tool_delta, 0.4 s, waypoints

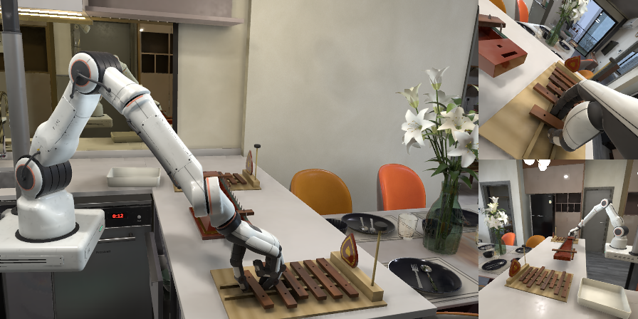R 68 556 930, 3 100 1, 95 -4 32, 35, tips 21 38 177, 34 94 178, 9 95 178, -14 57 94, -30 55 84. Base. Camera 589, 1 24 97, 100 -5 0

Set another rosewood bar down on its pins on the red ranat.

R500500500499501499473t500509500i499490500m500489500r500500500l500500500 B500500500
